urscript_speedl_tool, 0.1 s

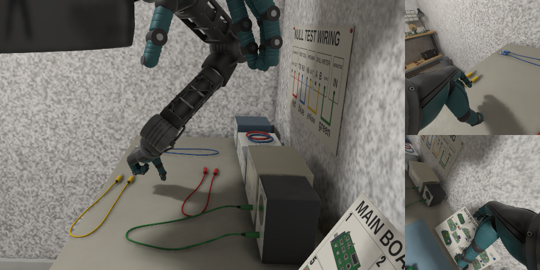R 5 31 374, 1 99 -13, 93 3 35, 96, tips 15 -12 123, 21 106 124, 4 106 125, -13 107 122. L -144 428 980, 22 90 38, 87 0 -49, 46, tips 15 -5 123, 15 -89 124, 7 -43 74, -10 -40 66. Base. Camera 495, 1 30 96, 100 -2 0

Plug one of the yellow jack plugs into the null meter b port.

speedl(in_tool([0.000, 0.000, 0.000, 0.00, 0.00, 0.00]), a=5) # right
rq_move(0) # right
set_thumb([0.000, 0.000, 0.000]) # right
set_index([0.000, 0.000, 0.000]) # right
set_middle([0.000, 0.000, 0.000]) # right
set_ring([0.000, 0.000, 0.000]) # right
speedl(in_tool([0.005, -0.144, 0.040, 0.35, -0.05, -0.83]), a=5) # left
rq_move(131) # left
set_thumb([0.000, 0.000, 0.000]) # left
set_index([0.000, 0.000, 0.000]) # left
set_middle([0.000, 0.000, 0.000]) # left
set_ring([0.000, 0.000, 0.000]) # left
set_base([0.000, 0.000, 0.00])
